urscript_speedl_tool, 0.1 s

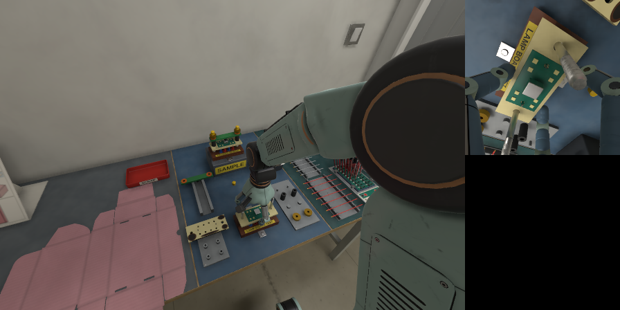R 77 557 349, -1 100 1, -35 -1 94, 67, tips 0 -45 147, 34 20 146, -34 20 146. Base. Camera 611, 0 66 75, 100 0 0

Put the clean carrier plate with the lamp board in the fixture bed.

speedl(in_tool([0.000, 0.000, 0.000, 0.00, 0.00, 0.00]), a=5)
rq_move(120)
set_thumb([0.000, -0.027, 0.003])
set_index([0.021, 0.004, 0.001])
set_middle([-0.022, 0.013, 0.001])
set_base([0.000, 0.000, 0.00])
